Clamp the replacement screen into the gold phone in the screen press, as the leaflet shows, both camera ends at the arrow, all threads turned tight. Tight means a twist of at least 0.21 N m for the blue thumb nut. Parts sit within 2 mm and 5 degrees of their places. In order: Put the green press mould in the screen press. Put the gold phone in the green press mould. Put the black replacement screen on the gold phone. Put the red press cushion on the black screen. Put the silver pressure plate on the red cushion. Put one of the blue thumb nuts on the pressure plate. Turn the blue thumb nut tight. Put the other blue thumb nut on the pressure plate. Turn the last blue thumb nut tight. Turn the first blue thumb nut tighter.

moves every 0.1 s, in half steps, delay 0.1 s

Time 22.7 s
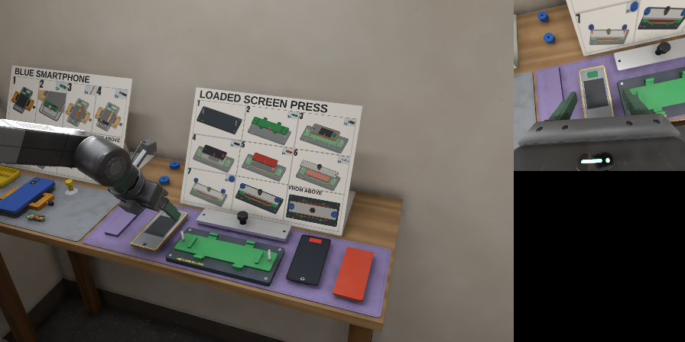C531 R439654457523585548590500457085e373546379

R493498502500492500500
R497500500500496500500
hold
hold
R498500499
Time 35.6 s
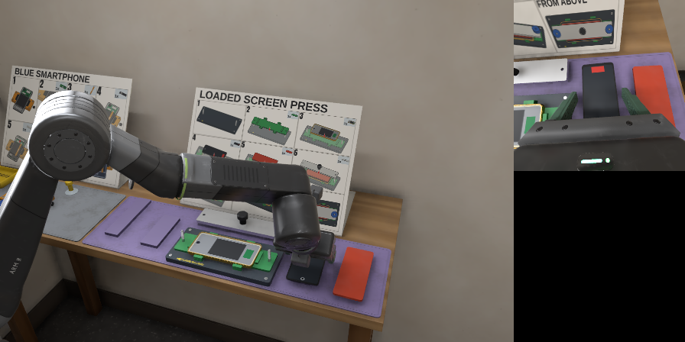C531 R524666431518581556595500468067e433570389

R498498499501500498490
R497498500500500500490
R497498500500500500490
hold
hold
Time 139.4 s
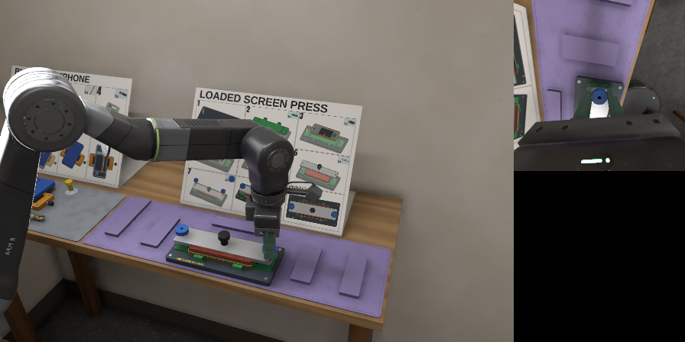C531 R502659426500600500469500405028e420564399

R494498500500606500500
R494498500500606500500
R496498502500606500500
R496498502501606498500
R496498502501606498500
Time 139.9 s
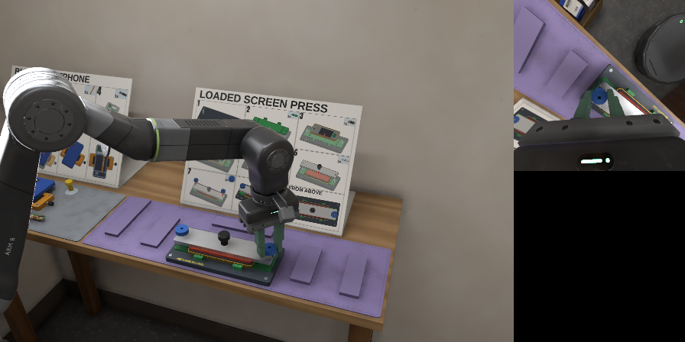C531 R502659426500600500403500476028e421564399

R496498502501608498500
R496498502501608498500
R496496502501600498510
R496496502500564500500
R496496502500520500500
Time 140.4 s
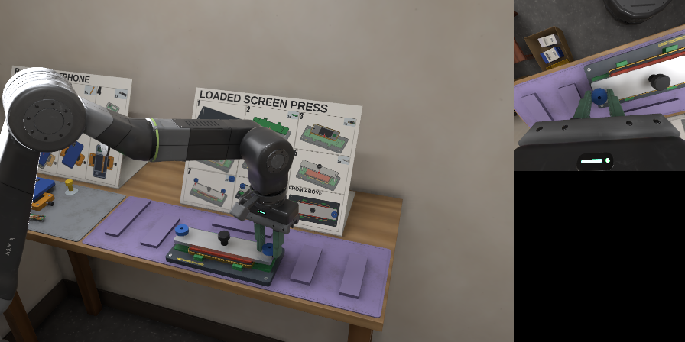C531 R502659426500600500424500566028e420564399

R497496500501462498500
R498498499501416498500
R498500499500396500500
R497500500500392500500
R497498500500394500500
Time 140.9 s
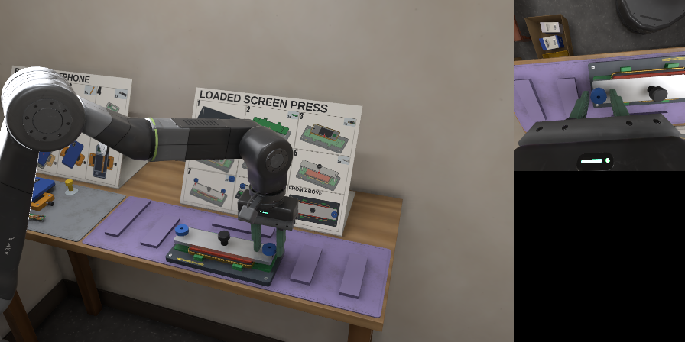C531 R502659426500600500401500513038e420564399

R498496499500394500500
R500498500500394500500
R498498499500394500500
R497498500500394500500
R497498500500392500500
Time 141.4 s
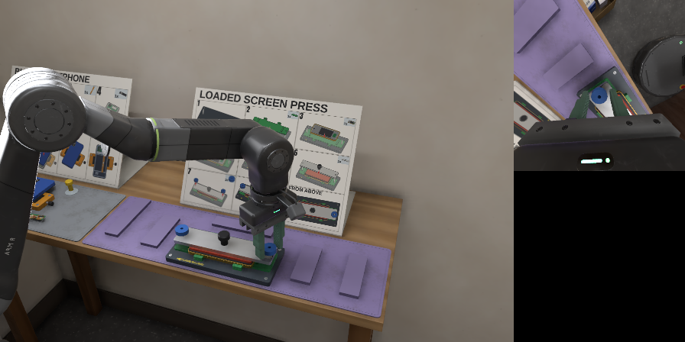C531 R502658426500600500436500423038e420564399

R497498500500392500500
R498498499501394498500
R498498499501394498500
R497498500500394500500
R497498500498394499500
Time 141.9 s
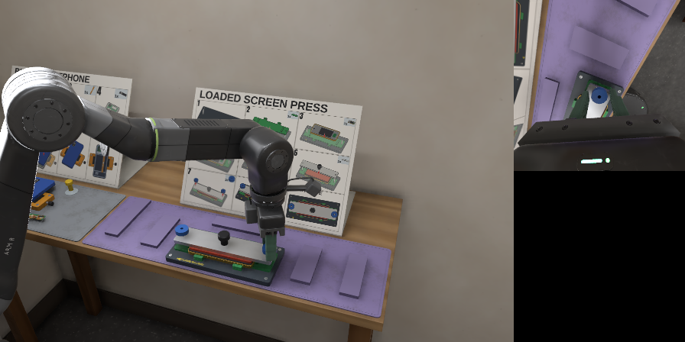C531 R502658426500600501532501405038e420564399

R497498500498394499500
R497498500500394500500
R498498499500394500500
R498498499500394500500
R497498500500392500500
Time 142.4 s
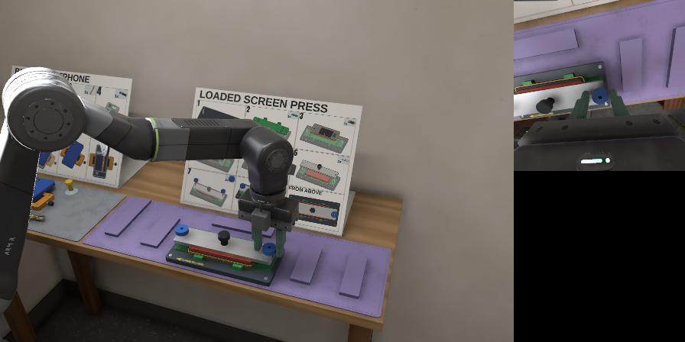C531 R502658426500600500597500477038e420564399

R497498500500392500500
R498498499500394500500
R498498499501394498500
R497498500501394498500
R497498500498394499500
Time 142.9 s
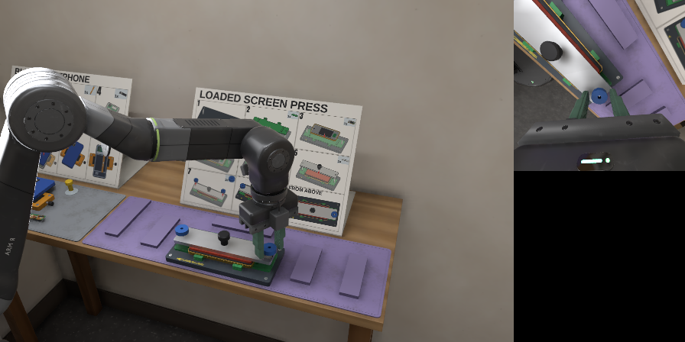C531 R502658426500600501571500571038e420564399

R497498500498394499500
R497498500500394500500
R498498499500400500462
R498498499500434500500
R497498500501472498500
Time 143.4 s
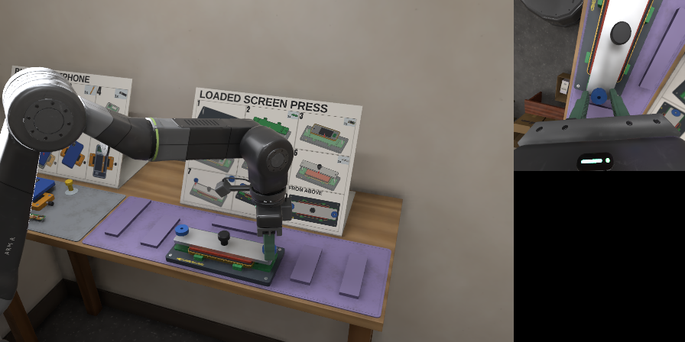C531 R502658426500600500489500599038e420564399

hold
R497498500
hold
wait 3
R497498500500546500500
R497498500500590500500
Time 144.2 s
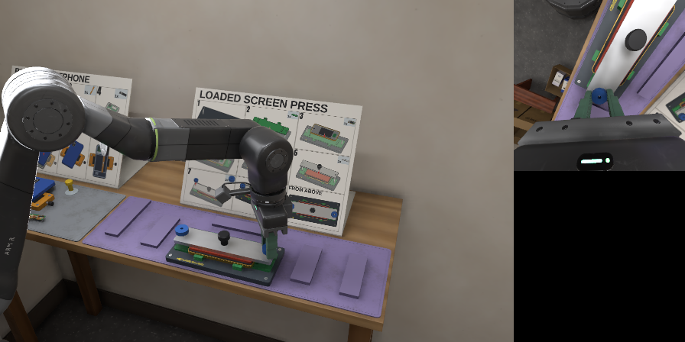C531 R502658426500600500481500598027e420564399

R497498500500604500500
R497498500500606500500
R497498500500608500500
R497498500500606500500
R497498500500606500500
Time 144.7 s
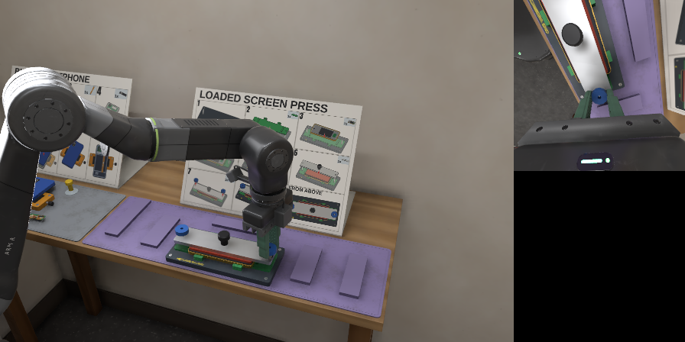C531 R502658426500600500573500569027e420564399

R497498500500608500500
R496498499501608498500
R496498499501606498500
R496498499500606500500
R496498499500606500500
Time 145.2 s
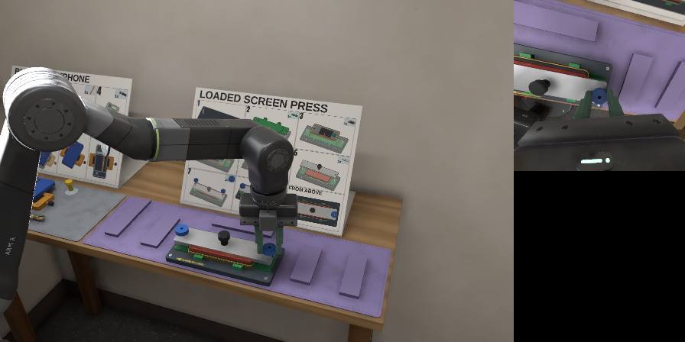C531 R502659426500600500597500474027e420564399

R496498499501606498500
R496498499501608498500
R496498499500608500500
R496498499500606500500
R496498499500606500500
